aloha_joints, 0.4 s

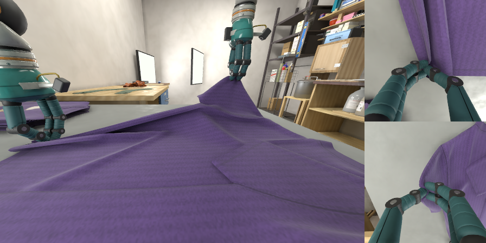R joints 111 51 -61 71 89 -104 -136, 613 -173 153, 0 0 -100, -100 -1 0, 0, tips 0 -5 142, 12 7 144, -12 7 144. L joints 67 84 -40 118 -93 89 -129, 443 315 19, 1 0 -100, -100 -1 -1, 0, tips 0 5 145, 12 -2 147, -12 -3 146. Torso joints 385. Base. Head 0 20. Camera 188 0 150, 94 0 -34, 0 -100 0
[1.172, 1.470, -0.704, 2.058, -1.630, 1.552, -2.254, 0.00, 0.000, 0.005, 0.145, 0.012, -0.002, 0.147, -0.012, -0.003, 0.146, 1.944, 0.898, -1.056, 1.238, 1.554, -1.817, -2.376, 0.00, 0.000, -0.005, 0.142, 0.012, 0.007, 0.144, -0.012, 0.007, 0.144, 0.385, 0.000, 0.000, 0.000, -0.001, 0.349]

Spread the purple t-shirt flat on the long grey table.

[1.149, 1.488, -0.704, 2.090, -1.628, 1.539, -2.242, 0.00, 0.000, -0.025, 0.124, 0.012, 0.025, 0.130, -0.012, 0.021, 0.131, 1.946, 0.896, -1.057, 1.235, 1.553, -1.818, -2.377, 0.00, 0.000, 0.018, 0.127, 0.012, -0.013, 0.133, -0.012, -0.013, 0.133, 0.385, 0.000, 0.000, 0.000, 0.000, 0.349]
